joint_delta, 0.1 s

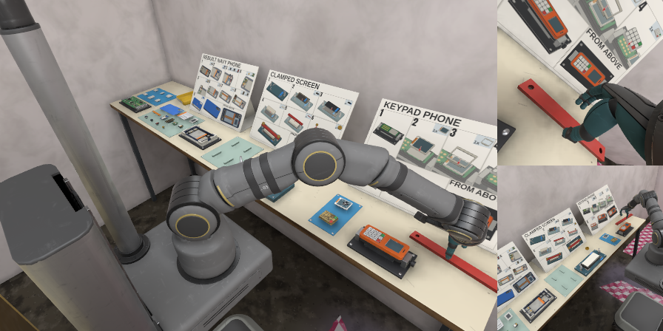R joints 40 60 -14 63 -122 -39 104, 514 -392 44, 0 1 -100, 99 -16 0, 47, tips 12 10 104, 20 69 105, 6 69 105. Torso joints 565. Base. Camera -132 -418 680, 51 62 -59, 72 -68 -9

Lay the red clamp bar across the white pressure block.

R510528504473505497490501t500500500i500500499m500500500
